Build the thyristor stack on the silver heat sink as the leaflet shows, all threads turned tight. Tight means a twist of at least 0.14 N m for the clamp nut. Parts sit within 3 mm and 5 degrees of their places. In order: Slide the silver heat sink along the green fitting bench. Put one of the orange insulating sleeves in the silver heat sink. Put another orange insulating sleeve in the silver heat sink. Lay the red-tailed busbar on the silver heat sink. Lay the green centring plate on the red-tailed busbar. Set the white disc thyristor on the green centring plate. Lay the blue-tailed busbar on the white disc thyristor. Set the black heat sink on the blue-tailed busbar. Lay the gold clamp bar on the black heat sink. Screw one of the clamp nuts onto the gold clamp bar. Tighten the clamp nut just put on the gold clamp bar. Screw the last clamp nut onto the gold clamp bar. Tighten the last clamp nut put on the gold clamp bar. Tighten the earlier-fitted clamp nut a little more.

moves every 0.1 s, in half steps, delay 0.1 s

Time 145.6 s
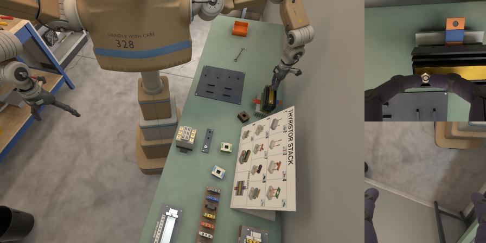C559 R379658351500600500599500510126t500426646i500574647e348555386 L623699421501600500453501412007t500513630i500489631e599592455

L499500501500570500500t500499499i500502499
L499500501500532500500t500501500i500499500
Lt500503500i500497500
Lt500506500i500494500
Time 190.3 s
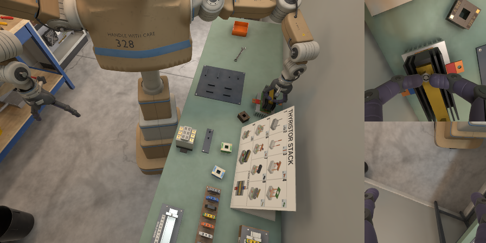C559 R379658351500600500599500510126t500426646i500574647e348555386 L616698397499600500418500557007t500513630i500489631e601603442

L497498503499586499500
L499498501500608497500
L499498501501612499500
L499498501500610500500
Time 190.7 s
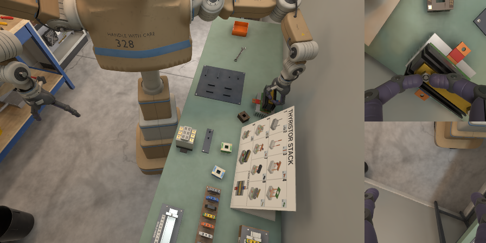C559 R378658351500600500599500510126t500426646i500574647e348555386 L615698397501600500472500596007t500513630i500489631e601603442

L499498501500614500500
L499498501500612500500
L499498501500614500500
L499498501500614500500
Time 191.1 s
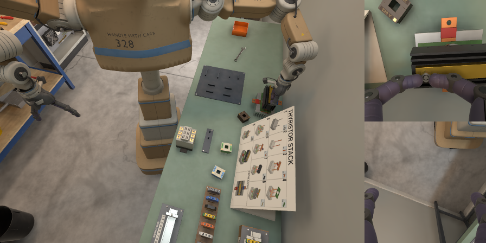C559 R379658351500600500599500510126t500426646i500574647e348555385 L615698397500600500550500587007t500513630i500489631e601603442

L499498501500612500500
L499498501500614500500
L499498501500612500500
L499498501500612500500
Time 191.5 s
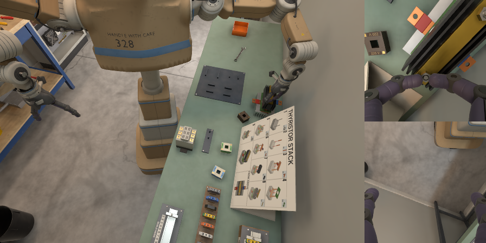C559 R379658351500600500599500510126t500426646i500574647e348555385 L615698397500600500597500524007t500513630i500489631e601603442

L499498501500612500500
L499498501500612500500
L499498501500614500500
L499498501500612500500
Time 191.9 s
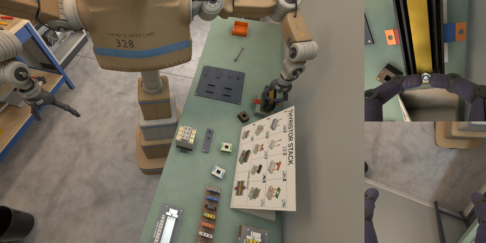C559 R379658351500600500599500510126t500426646i500574647e348555385 L615698397500600500590500455007t500513630i500489631e601603442

L497498500500614500500
L497498500500614500500
L497498500500614500500
L499498501500610500500
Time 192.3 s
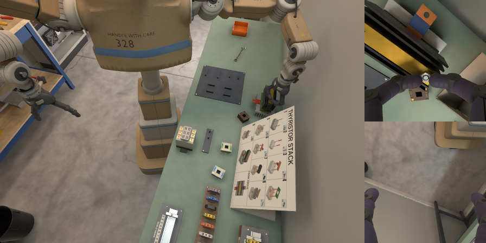C559 R379658351500600500599500510126t500426646i500574647e348555385 L615698397500600500520500402007t500513630i500489631e601603442

L499498501500612500500
L499498501500612500500
L499498501500614500500
L499498501499614501500
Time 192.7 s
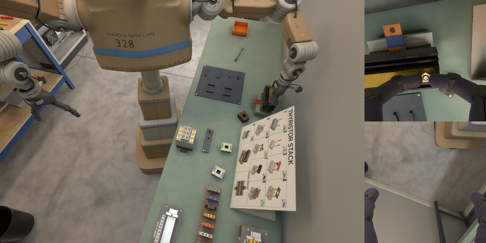C559 R379658351500600500599500510126t500426646i500574647e348555385 L616698397500600500452501412007t500513630i500489631e601603442

L499498501499606501500t500493496i500513492
L497498503500570500500t500497499i500505498
L497498503500526500500t500501500i500499500
Lt500503500i500497500
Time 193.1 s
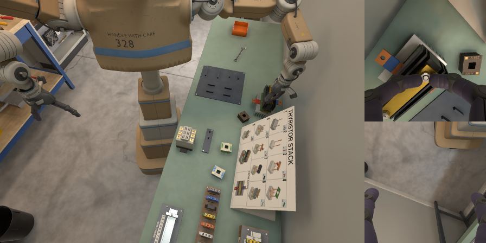C559 R379658351500600500599500510126t500426646i500574647e348555385 L616698397500600500411500455007t500513630i500489631e601603442

Lt500506500i500494500
L497496503i500493500
Li500495500
hold
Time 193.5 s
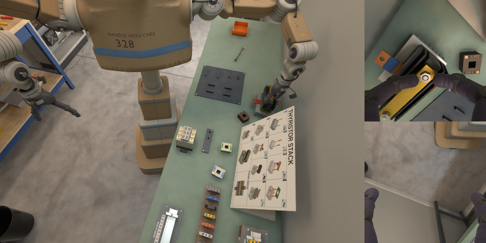C559 R379658351500600500599500510126t500426646i500574647e348555386 L615699397500600500410500455018t500518630i500483631e601603442

hold
hold
L499496501499492499500
L499496501499456499500
L497498503500416500500
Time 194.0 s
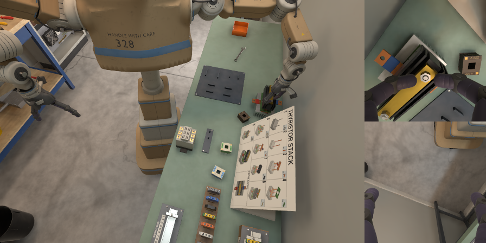C559 R379658351500600500599500510126t500426646i500574647e348555386 L616699397500600499416500445021t500519630i500482631e601603442

L497498503500392500500
L497496503500386500500
L497496503500386500500
L496496501500388500500
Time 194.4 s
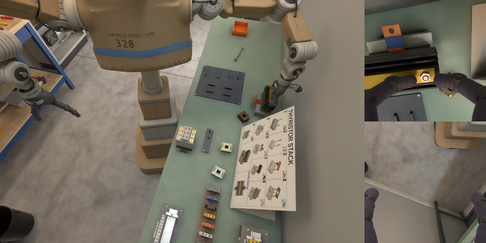C559 R379658351500600500599500510126t500426646i500574647e348555385 L616699397500600500470500405021t500519630i500482631e601603442

L496498501500386500500
L496496501500388500500
L497496503500386500500
L497496503500388500500
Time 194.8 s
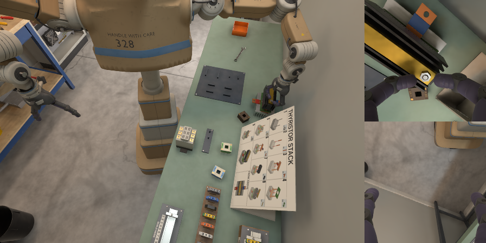C559 R379658351500600500599500510126t500426646i500574647e348555385 L615699397500600500547500412021t500519630i500482631e601603442

L497498503500386500500
L497498500500388500500
L497496500500388500500
L499496501500388500500
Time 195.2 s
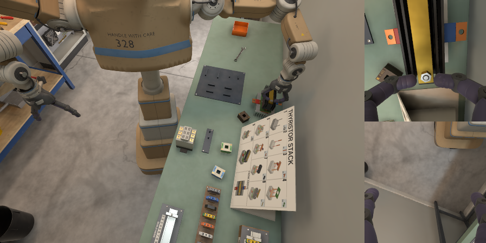C559 R379658351500600500599500510126t500426646i500574647e348555386 L615699397500600500597500474021t500519630i500482631e601603442

L499496501500388500500
L499498501500386500500
L497498503500386500500
L499496501500388500500
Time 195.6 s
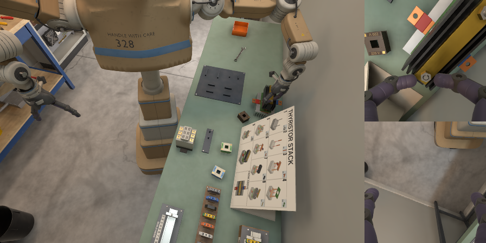C559 R379658351500600500599500510126t500426646i500574647e348555386 L615699397500600500580500560021t500519630i500482631e601603442

L499496501499388499500
L499496501500388500500
L499496501500386500500
L499496501500386500500
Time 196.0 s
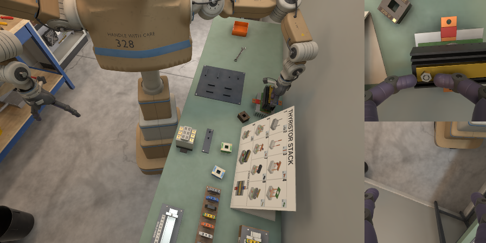C559 R379658351500600500599500510126t500426646i500574647e348555386 L615699396500600500523500597021t500519630i500482631e601603442

L500498503500386500500
L498498504500388500500
L497496503499388499500
L499496501499396499500
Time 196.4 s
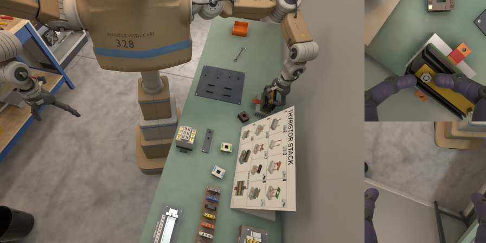C559 R379658351500600500599500510126t500426646i500574647e348555385 L616699396500600500438500578021t500519630i500482631e601603442

L499496501500430500500
hold
hold
hold
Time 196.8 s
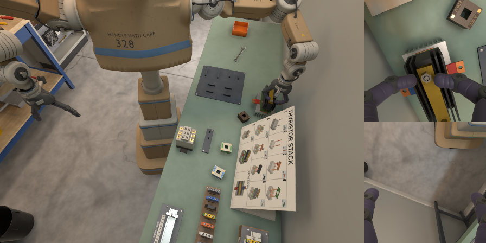C559 R379658351500600500599500510126t500426646i500574647e348555385 L616699396500600500417500555021t500519630i500482631e601603442

Lt500494501i500505500
hold
Lt500495500i500505500
Lt500497500i500505500
Lt500502500i500505500
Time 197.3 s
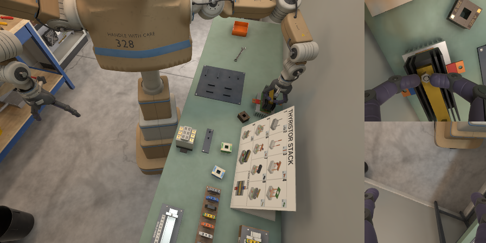C559 R379658351500600500599500510126t500426646i500574647e348555386 L616699396500600500417500556010t500514631i500487631e601603442

Li500505500
Lt500502499i500506499
Lt500499499i500501499
Lt500496498i500504497
